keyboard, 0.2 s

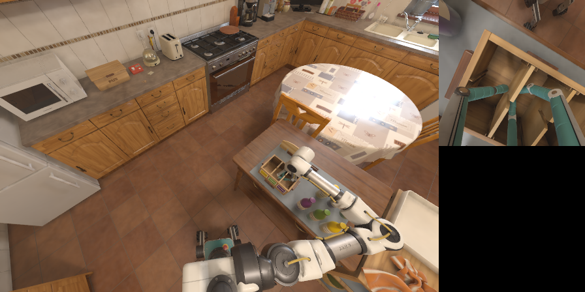R 412 926 351, 0 100 0, -65 0 76, 8, tips 0 -14 198, 7 5 198, -7 5 197. Base. Camera 980, 0 84 54, 100 1 0

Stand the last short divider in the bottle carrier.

> r26 z21 thumb 0 -3 0 index 6 4 1 middle -7 4 2
